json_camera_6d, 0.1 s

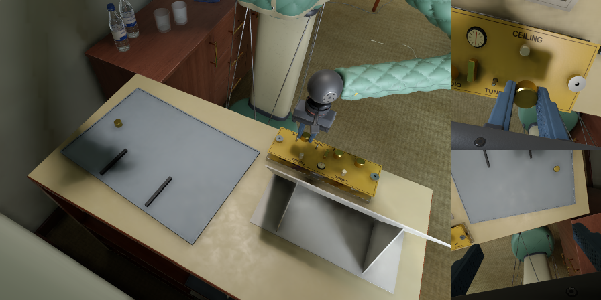R -222 -374 623, -1 57 82, -85 -44 30, 110. L 256 -45 921, -1 58 82, -88 -39 27, 26. Camera 1660, 1 -58 -82
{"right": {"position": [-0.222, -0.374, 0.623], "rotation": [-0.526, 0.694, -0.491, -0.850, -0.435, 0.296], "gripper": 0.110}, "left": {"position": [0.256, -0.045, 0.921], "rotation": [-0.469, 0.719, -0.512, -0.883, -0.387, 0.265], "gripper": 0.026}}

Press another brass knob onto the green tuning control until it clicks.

{"right": {"position": [-0.222, -0.374, 0.623], "rotation": [-0.526, 0.694, -0.491, -0.850, -0.435, 0.296], "gripper": 0.110}, "left": {"position": [0.294, -0.043, 0.919], "rotation": [-0.469, 0.721, -0.511, -0.883, -0.387, 0.266], "gripper": 0.000}}
